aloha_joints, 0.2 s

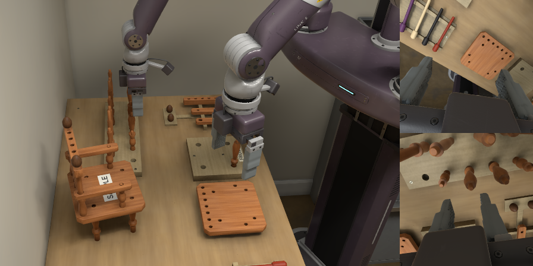R joints 22 58 15 80 0 28 2, 481 -355 140, -1 1 -100, -41 -91 0, 40. L joints -11 35 10 91 0 43 11, 495 105 308, 0 0 -100, 0 -100 0, 94. Torso joints 867. Base. Camera 970 667 925, -45 -65 -61, -84 53 6
[-0.189, 0.613, 0.182, 1.591, 0.000, 0.753, 0.189, 1.00, 0.377, 1.009, 0.259, 1.391, 0.007, 0.493, 0.039, 0.42, 0.867, 0.000, 0.000, 0.000]

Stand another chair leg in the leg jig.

[-0.189, 0.613, 0.182, 1.591, 0.000, 0.754, 0.189, 1.00, 0.396, 1.057, 0.229, 1.320, -0.001, 0.538, 0.027, 0.42, 0.867, 0.000, 0.000, 0.001]
